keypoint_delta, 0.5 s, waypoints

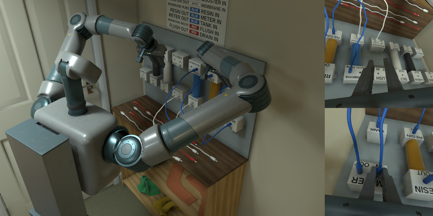R 304 603 1202, 50 77 39, -63 1 78, 15. L -22 541 1308, 25 76 60, -92 0 39, 24. Base. Camera 1042, -1 52 85, 100 2 0

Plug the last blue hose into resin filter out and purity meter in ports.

R501501502492500511510500488 L502501502501501500501501500 B500500500
